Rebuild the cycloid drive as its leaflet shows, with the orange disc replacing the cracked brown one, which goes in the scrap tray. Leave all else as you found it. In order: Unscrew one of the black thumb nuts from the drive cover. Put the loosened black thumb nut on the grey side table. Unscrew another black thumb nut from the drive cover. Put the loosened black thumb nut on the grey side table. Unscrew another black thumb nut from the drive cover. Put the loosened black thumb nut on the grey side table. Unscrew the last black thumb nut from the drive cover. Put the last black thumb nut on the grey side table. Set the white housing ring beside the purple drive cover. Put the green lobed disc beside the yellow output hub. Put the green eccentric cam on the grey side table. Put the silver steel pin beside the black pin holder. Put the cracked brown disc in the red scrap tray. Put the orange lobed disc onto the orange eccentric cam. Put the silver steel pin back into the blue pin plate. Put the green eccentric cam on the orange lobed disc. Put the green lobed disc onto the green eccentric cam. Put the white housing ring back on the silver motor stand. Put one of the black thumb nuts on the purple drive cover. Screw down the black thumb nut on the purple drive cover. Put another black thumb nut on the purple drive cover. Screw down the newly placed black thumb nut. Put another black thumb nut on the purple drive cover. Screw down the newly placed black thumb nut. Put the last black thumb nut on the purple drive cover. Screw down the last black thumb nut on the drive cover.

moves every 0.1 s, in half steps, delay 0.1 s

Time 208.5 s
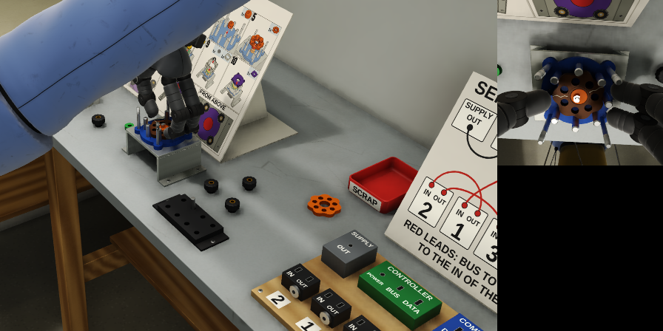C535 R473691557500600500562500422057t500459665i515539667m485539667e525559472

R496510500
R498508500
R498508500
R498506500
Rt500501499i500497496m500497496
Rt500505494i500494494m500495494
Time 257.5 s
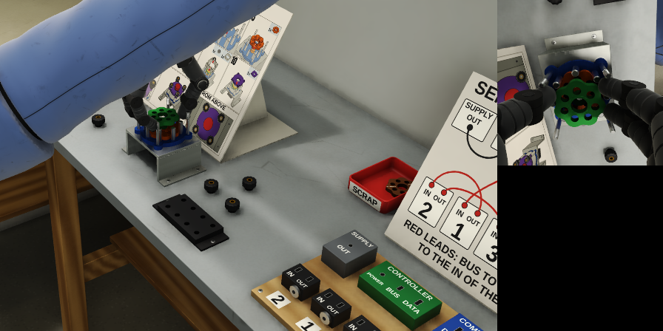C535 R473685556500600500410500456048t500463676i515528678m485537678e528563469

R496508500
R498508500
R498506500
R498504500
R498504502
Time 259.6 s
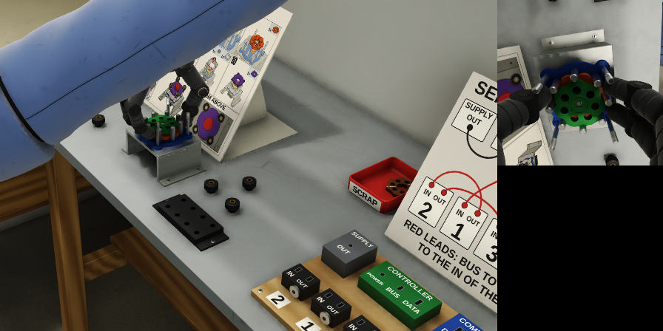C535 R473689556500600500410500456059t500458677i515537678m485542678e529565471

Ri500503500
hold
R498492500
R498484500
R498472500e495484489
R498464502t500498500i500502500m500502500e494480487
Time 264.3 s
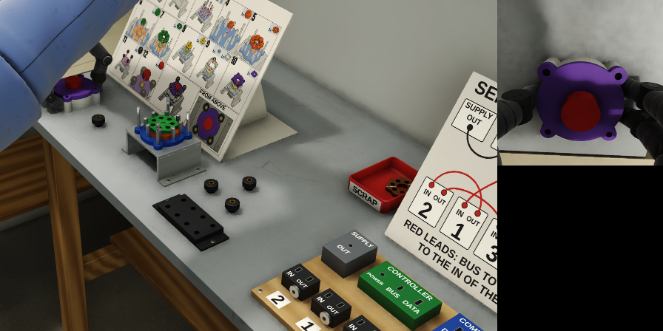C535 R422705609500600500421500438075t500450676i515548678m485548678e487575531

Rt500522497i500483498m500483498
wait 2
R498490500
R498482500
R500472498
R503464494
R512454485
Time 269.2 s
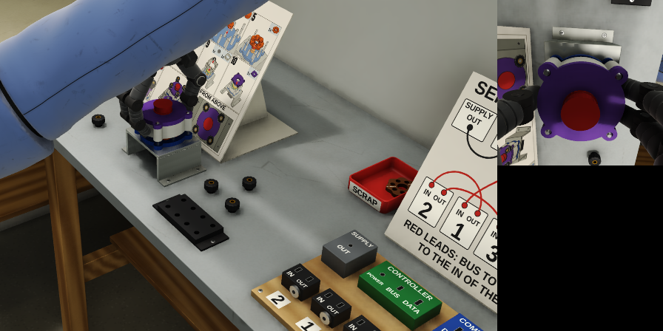C535 R473687558500600500421500438074t500451676i515548678m485548678e527562471

R498504500
R496502500
R496502500
R498502500e500500500
R498502500
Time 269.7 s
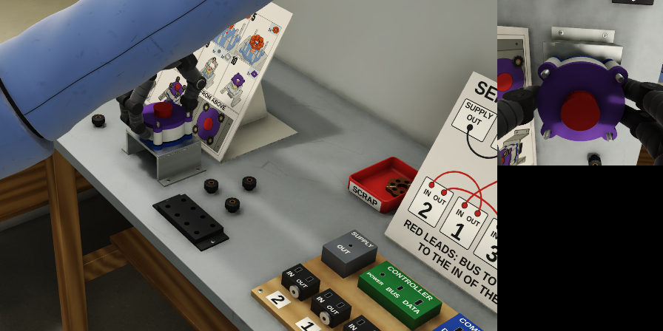C535 R473689558500600500421500438074t500451676i515548678m485548678e527563472

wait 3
Rt500511499i500491499m500491499
Rt500499500i500499500m500499500
Rt500499500i500502500m500502500
Rt500498500i500503500m500503500
Rt500497500i500504500m500504500
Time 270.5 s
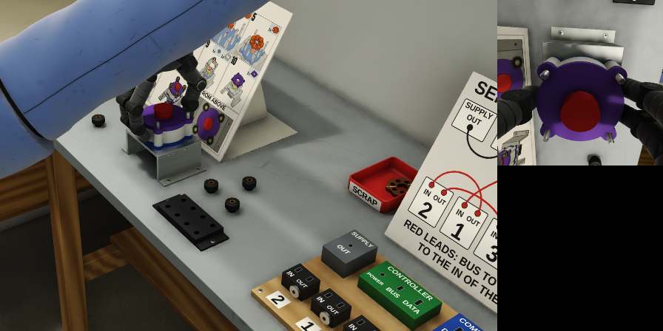C535 R473689558500600500421500438078t500448677i515549678m485549678e527563472

Rt500493500i500508500m500508500
R496498502t500492500i500508500m500508500
hold
hold
hold
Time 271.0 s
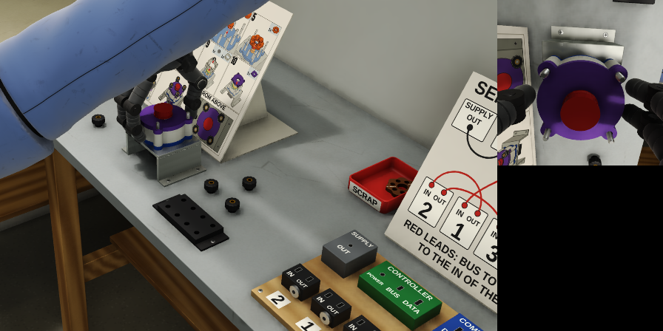C535 R473689558500600500421500438096t500440677i515558678m485558678e527563472

R498494500
R498486500
R498476500
R496468500
R496456500
R496442500
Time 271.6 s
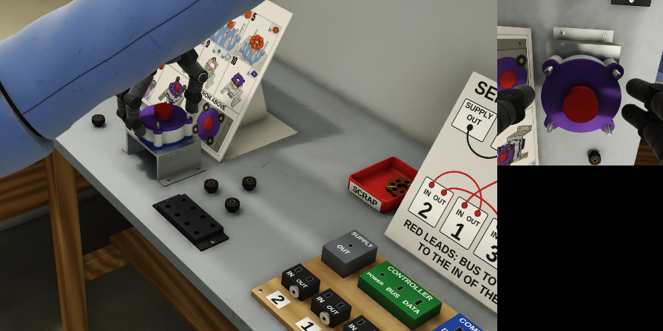C535 R473685558500600500421500438096t500440677i515558678m485558678e527561471

R482440512500484500500t500510500i500492500m500492500e478466497
R455448535500456500500t500513500i500488500m500488500e460460529
R431470556498438500500i500488500m500488500e450470564
R417500567498430498500t500511500i500488500m500488500e447486586
R413526570500428500500t500511500i500488500m500488500e450502595
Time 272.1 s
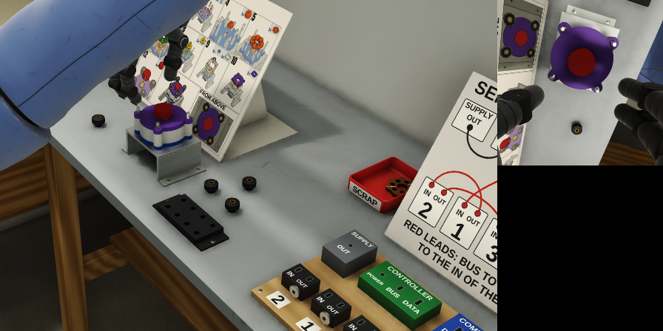C535 R464672564500600500442500419075t500451677i515548678m485548678e518551476

R413540566502426500500t500512500i500488500m500488500e450510595
R422552561502426500500t500512500i500488500m500488500e453518591
R429566554502428500500t500512500i500488500m500488500e455528587
R442570543502428500500t500503499i500498499m500498499e465532572
R464568528502428500500t500509497i500493498m500493498e473528553
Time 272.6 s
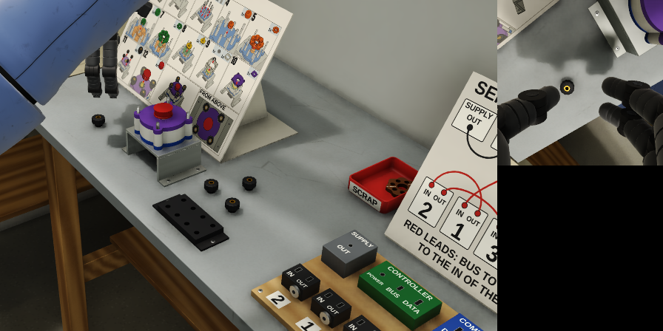C535 R443685582500600499508499400039t500469677i515530678m485530678e502553502

R482558514502434500500t500502500i500499500m500499500e486522535
R492546503502448500500t500508498i500494499m500493499e496518520
R496528500502466500500t500512497i500490498m500490498e501512510
Rt500500501i500500501m500500501e504508502
R498500500t500504500i500496500m500497500
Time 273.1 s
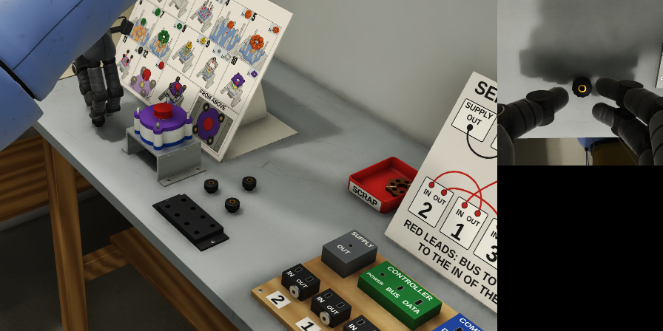C535 R438699586500600499558499419021t500479674i515523676m485523676e497558512

Rt500493503i500503502m500504502
Ri500502501m500502501
R498506502
R500522504
R500530504
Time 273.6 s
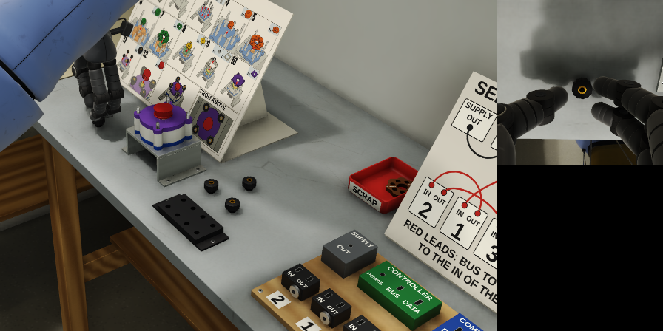C535 R438700586500600500559500419027t500475677i515524678m485524678e497559512

R498524502
R498514500
hold
hold
Rt500505500i500496500m500496500
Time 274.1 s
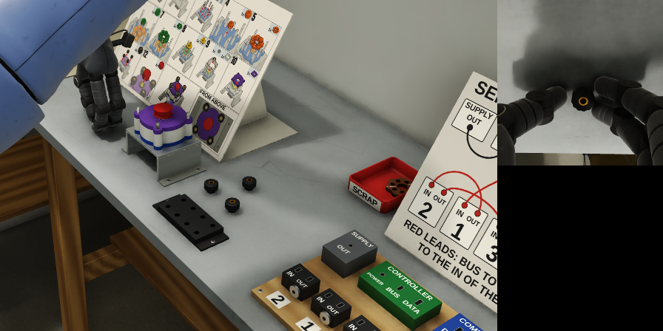C535 R438706586500600500559500419027t500474677i515524678m485524678e498563514

Ri500495500m500495500
Rt500506500i500495500m500495500
Rt500504500i500495500m500495500
Rt500504498i500497499m500497499
Rt500509496i500494497m500493497
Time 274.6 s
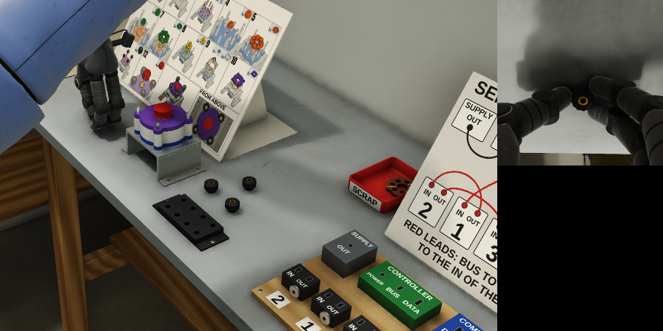C535 R438706586500600500559500419016t500480677i515518678m485519678e498562514

Rt500513494i500491496m500490496
hold
Ri500493498m500490496
Rt500507498i500497500m500493498
Ri500497499
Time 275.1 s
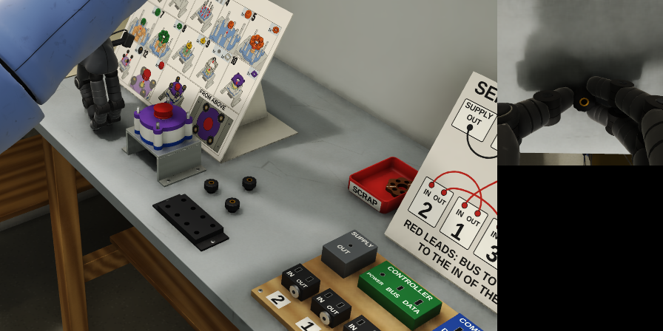C535 R438706586500600500559500419012t500483675i515516677m485519678e498562514

hold
Rm500492497
hold
R496490500
R496482500500496500500
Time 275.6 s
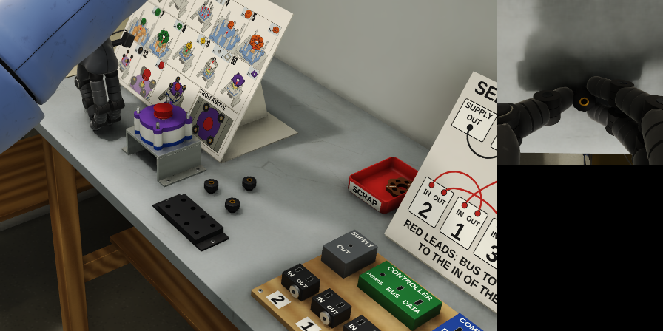C535 R438706586500600500559500419013t500482676i515516677m485519678e498562514

R498472500500478500500e493476489
R500464498500460500500e488464484
R505450495500446500500t500508497i500496499m500491497e487454476
R515436492500438500500t500510496i500495499m500490496e488446462
R532424482500434500500t500511496m500489496e495438445
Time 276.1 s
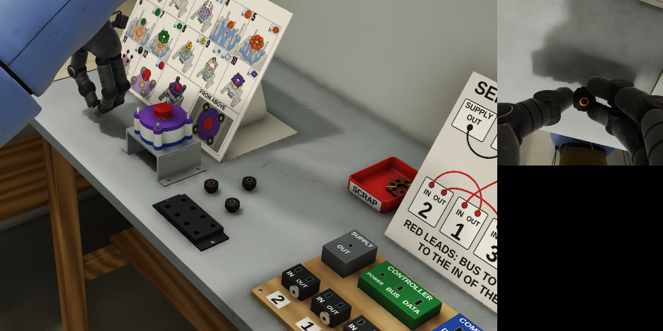C535 R439696585500600500582500443012t500482676i515516677m485519678e495554510

R552416472500432500500i500494498
R569420466500432500500
R579432459498432500500
R586446456498432500500
R588460454498434498500e511462425
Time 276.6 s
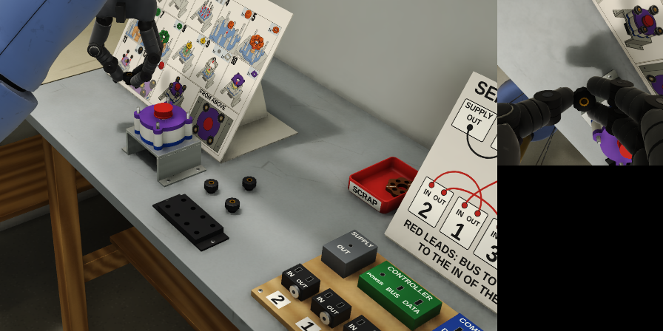C535 R457676577500600500600500503012t500483676i515516677m485519678e497537489

R577484461498434498500e505472444
R558502469498436498500e506486466
R532520484498454498500e507500491
R511528493500474500500e507510509
R498520500e505510511
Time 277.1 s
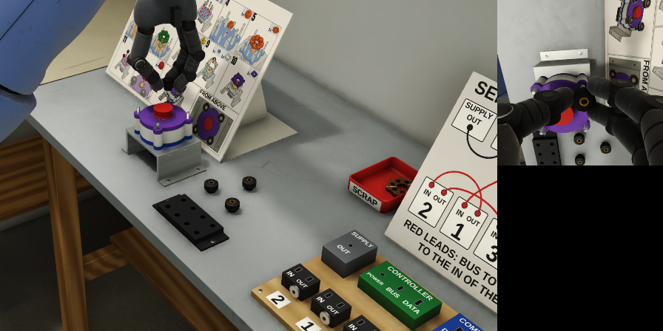C535 R473676569500600500585500553012t500483676i515516677m485519678e499531476

R498504500500498498500t500507498i500497499m500492497e501506506
hold
hold
R494500499
R494504497
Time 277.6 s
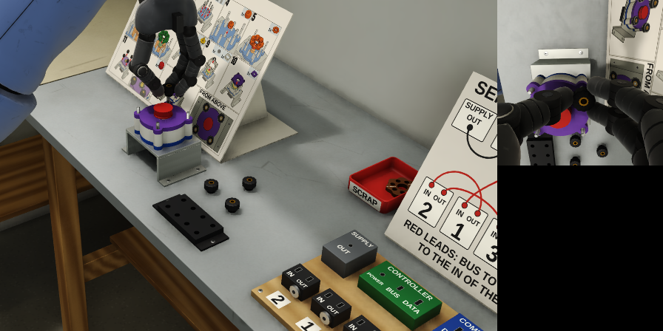C535 R473678568500600500583500555013t500482676i515516677m485518678e499531477

R494504497
R496504500
R498504502
R498504500
hold
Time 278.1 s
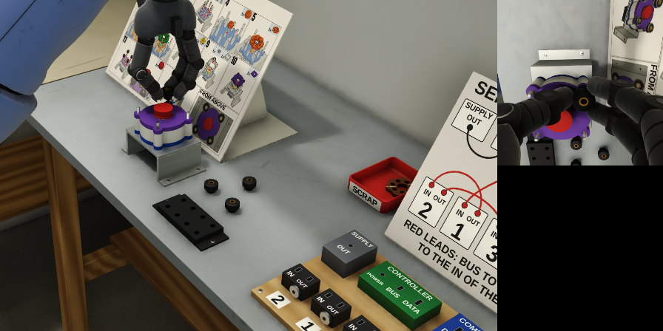C535 R473679568500600500583500555013t500482676i515516677m485518678e500532478

hold
Rt500507497
hold
Rt500509496i500495498m500490496
R496500500t500510496i500494498m500489496
R496504500t500511496i500493498m500488496
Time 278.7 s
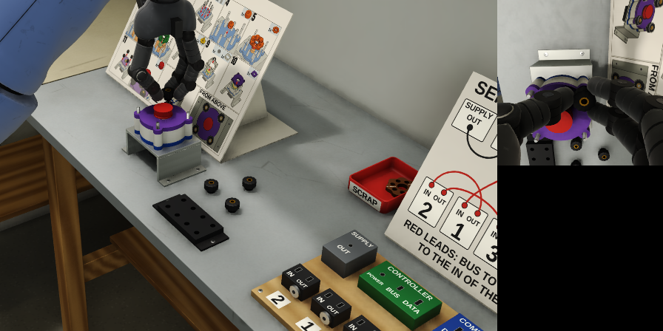C535 R473680568500600500583500555013t500483676i515517677m485519678e500532478

R498504500
R498504500500506500500
R498502500500534500500
R500500500500564500500t500509496i500495498m500489496
R500498500500580500500t500510495i500493497m500488495e524522501
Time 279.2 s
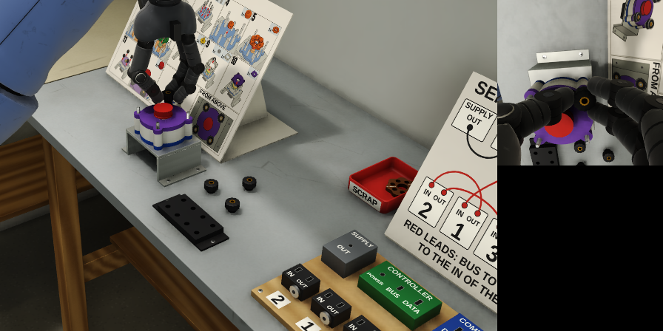C535 R473681568500600500589500546012t500483676i515517677m485519678e501534478

R500498500500582500500
R500498500500582500500i500494498m500489496
R498496500500578502500t500509497i500496499m500492498e522524499
R498496498500552500500t500503499i500499500m500498499
R496494498500522500500t500499500i500501500m500501500
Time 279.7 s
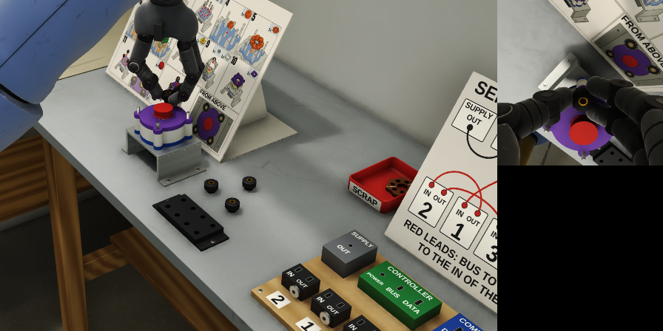C535 R473681569500600500597500474013t500482676i515516677m485518677e507540478

R496488498498508500500t500499500i500503500m500503500
R496482498t500502500i500499500m500499500
R496482498500500500500i500498500
R498486500t500502499i500499500m500499500
R498492500500502500500t500506497i500495498m500497499
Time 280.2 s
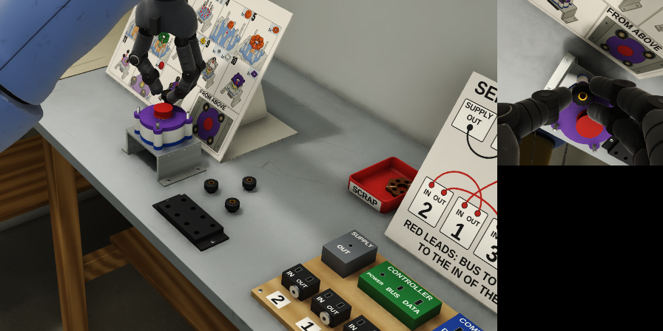C535 R473679569500600500593500464016t500480677i515519678m485519677e507539477

R498498502500506500500t500505498i500496499
R498500502500508500500t500504499m500497499
R498500500500514500500t500501500i500499500m500499500
R498500500500544500500t500501500
R498500502500578500500t500502500i500499500m500499500e518522504
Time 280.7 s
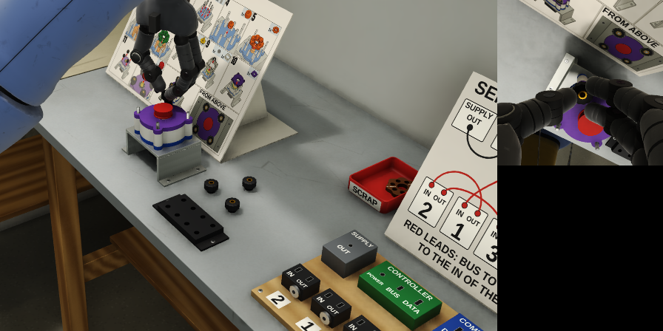C535 R473678569499600500591500458007t500485675i515515677m485516677e508540477

R500500502500594500500i500498500m500498500
R500500502498598500500t500504499i500497499m500497499
R500500500498598500500i500497499m500497499e522530503
R500500500500600500500t500505498i500496499m500497499
R500500500500600500500t500505498m500497499e522528501
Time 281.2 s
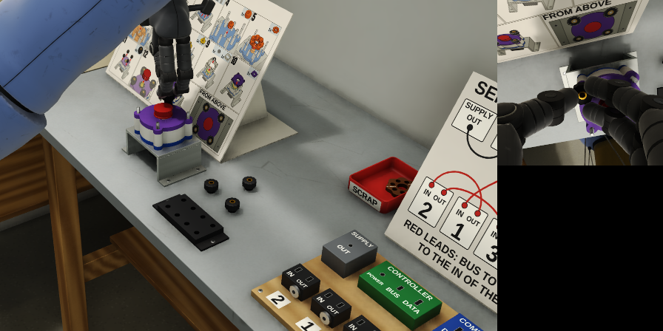C535 R474678569500600500530500405004t500487675i515513677m485514676e513546477

R500502500500598500500t500505498i500496499m500496499
R498502500500598500500t500504499i500496499
R498502500498598500500i500496498m500495498e518528502
R500502500498598500500t500505498i500495498m500494498
R498502500500598500500t500505498e518528500
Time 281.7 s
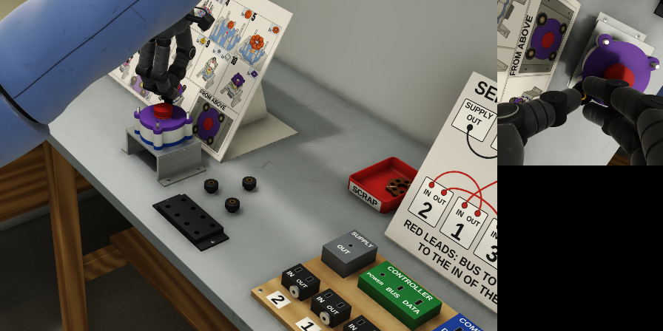C535 R474678569500600500441500419000t500490674i515512677m485514677e519552476

R498502498500598500500t500505498
R500502498500600500500e518528500
R498502498500600500500
R498502498500598500500e518526500
R498502498500596500500
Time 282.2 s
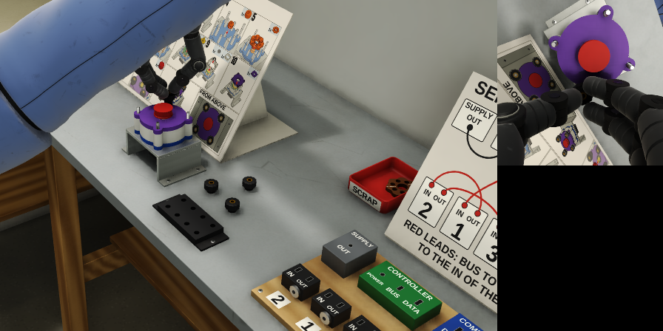C535 R474678569500600500400500499000t500491673i515512677m485514677e523559476

R498502498500596500500m500493497e514524502
R498502498500594500500
R498502498500594500500e512524501
R498502498500594500500
R498502498500594500500t500505498e512522501
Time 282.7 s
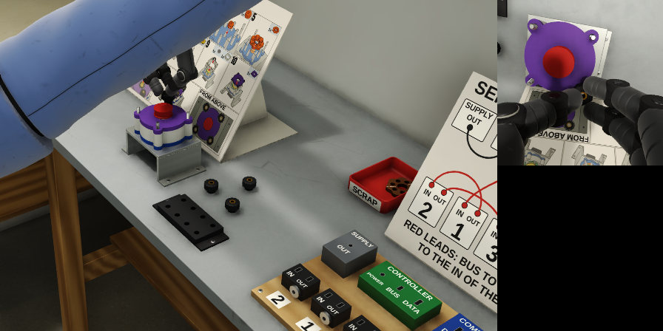C535 R474678568500600501436500577000t500491673i515512677m485515677e526564476

R498502498498594500500
R498502498498596500500e509522505
R498502500500596500500i500493497
R498502498500580500500
R498502498500544500500e504510502
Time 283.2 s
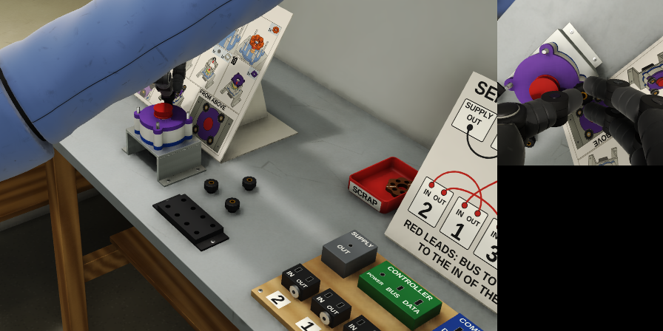C535 R473678568500600500520500598000t500491673i515513677m485515677e528569477

hold
hold
R500498498498498500500e498494500
R500496498498488500500t500502499i500496498m500494498e488474497
R500496496500460498500t500495501i500501500m500499500e483462494
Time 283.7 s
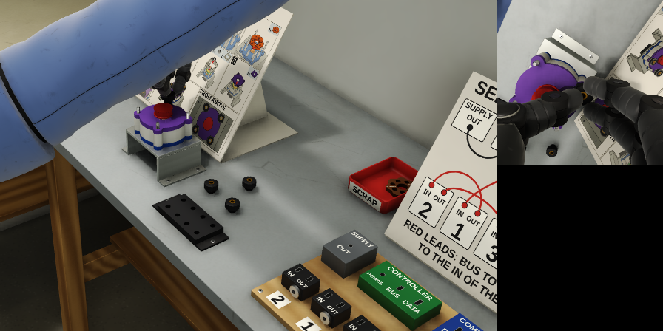C535 R473678568500600500537500593000t500491673i515513677m485515677e528569477

R500496496500430498500t500490503i500505501m500503501e485468494
R500496498500414498500t500489503i500505501m500504501
R500498500500406500500i500504501m500505501e490482499
R500498502500406500500i500502501m500502501
R500496502500406498500i500501500
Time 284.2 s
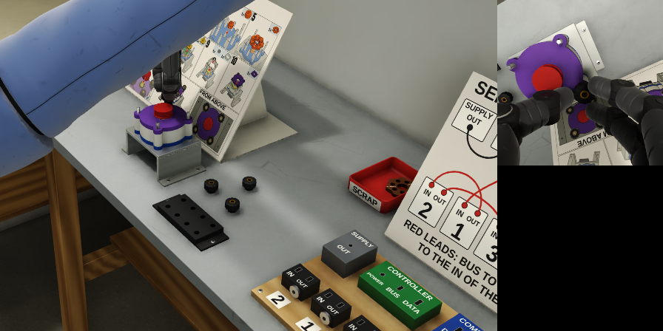C535 R474678568500600500475500597014t500481676i515518678m485518678e524561476

R500498502500406498500e488482499
R498498502500406500500
R498496502500406500500e488482499
R500496502500408498500
R498498504500412498500
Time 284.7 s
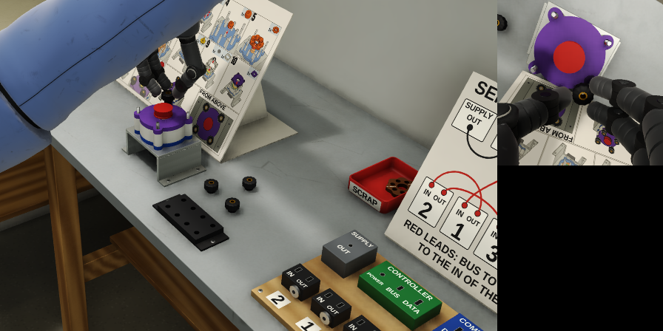C535 R475678568500600500409500541016t500480676i515519678m485519678e521555475

R498498504500412500500e500500502
R498498502500410500500
R496498502500408500500
R494498501500404498500e484480502
R496496503500402498500
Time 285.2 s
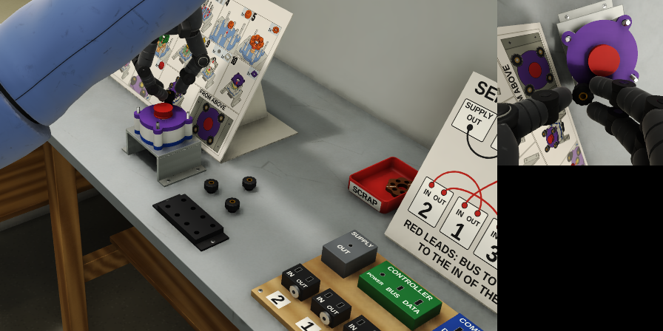C535 R475678569499600500409499458016t500480676i515519678m485519678e519552476

R496496502500402500500e484478502
R496498502500402500500
R494498501500402500500e482478502
R494498499500402500500
R494496499502402500500e482478500
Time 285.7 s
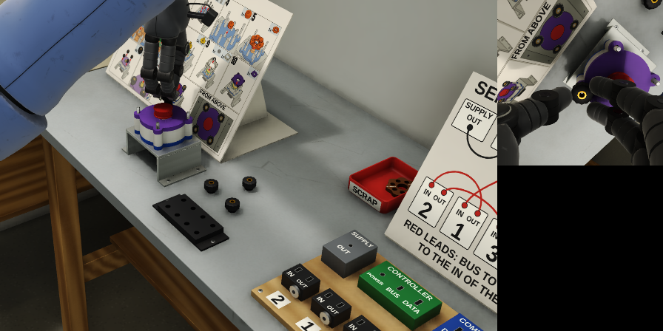C535 R474678569500600499480499402016t500480676i515519678m485519678e513545477

R496498500502402500500
R496496500500402498500
R496498500500402498500e475478503
R494498499500402500500
R494498497500402500500e478478499
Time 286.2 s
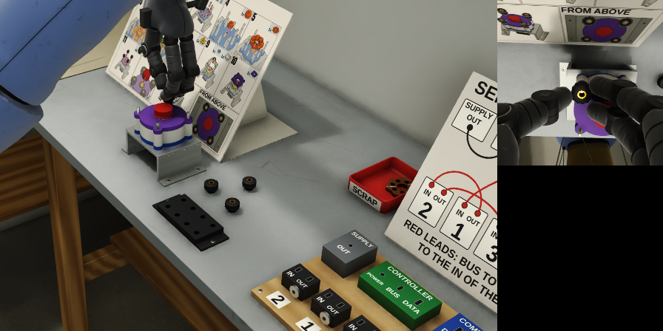C535 R473678569500600500567500426016t500480676i515519678m485519678e506538477

R497498496500402500500
R497496496500402500500e476476501
R496498498500402500500
R498496498500402500500
R498498498500402500500e473478503
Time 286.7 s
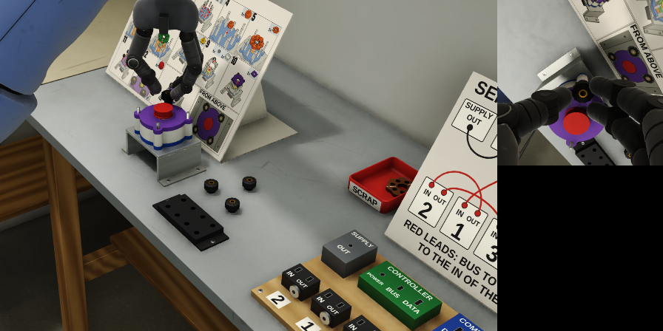C535 R473678568500600500599500510016t500480676i515519678m485519678e499531477

R498498498500414500500t500505500i500495500m500494500
R498500500500454500500
R498502500500492500500t500505500i500495500
R498502500500506500500t500502499i500497499m500496498
R496502500500520500500t500504498i500496499m500495498
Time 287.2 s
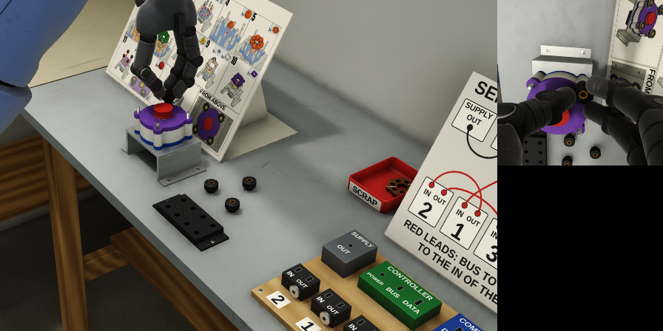C535 R473678568500600500578500562008t500484677i515515678m485514679e494527478

R496502500500554500500
R496502502500584500500t500504499e530526500
R496502502500596500500t500504499i500496499m500495499
R496502502500598500500m500494498
R496502502500600500500t500505498i500496498e530530502
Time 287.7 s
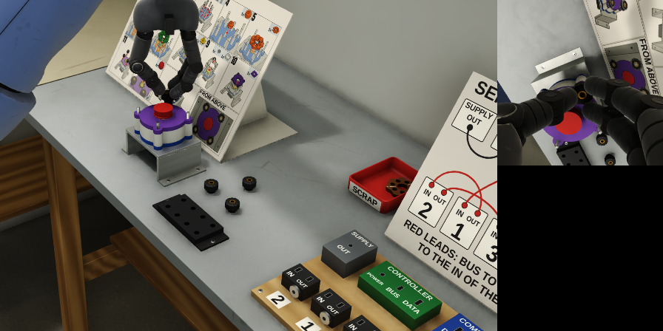C535 R473678569500600500599500513005t500486676i515513678m485513678e499531477

R498502502500600500500t500506498i500495498m500493498
R498502502500600500500i500495498e530530502
R498502502500598502500t500506498i500494498
R498502502500598502500t500505498m500492497e528530501
R498502502500600500500
